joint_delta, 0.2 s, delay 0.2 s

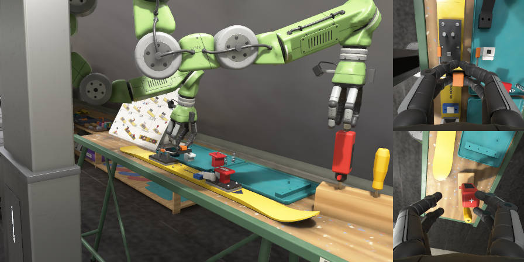R joints 34 5 81 27 117 151 67, 474 -465 1111, -2 2 -100, 96 27 -1, 61, tips 18 -38 146, 18 39 146, -18 39 146, -18 -39 146. L joints -27 -25 58 73 112 143 -32, 399 87 951, 2 21 -98, 100 0 2, 0, tips 18 7 146, 18 -6 146, -18 -19 146, -18 18 146. Torso joints 836. Base. Camera -359 -856 1249, 65 73 -20, 75 -66 4

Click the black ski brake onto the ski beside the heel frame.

R500500499502501499501501t500499500i500500500m500500500r500500500 L483495432533546446566501t500498499i500504499m500504499r500496499 B500500500
